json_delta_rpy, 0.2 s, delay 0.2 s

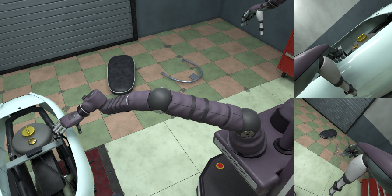R 470 -177 1046, 0 0 -100, 100 0 0, 114, tips 15 -24 137, 21 109 141, 4 109 141, -13 110 136, -28 111 118. L 503 875 719, -2 36 -93, 6 -93 -36, 98, tips 17 23 138, 21 -91 142, 4 -88 141, -13 -92 137, -28 -95 123. Camera -345 783 1610, 69 -28 -67, -42 -91 -4

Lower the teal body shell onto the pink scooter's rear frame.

{"left": {"position": {"x": 1.5, "y": -9.4, "z": 37.8}, "grip": 1.00}}
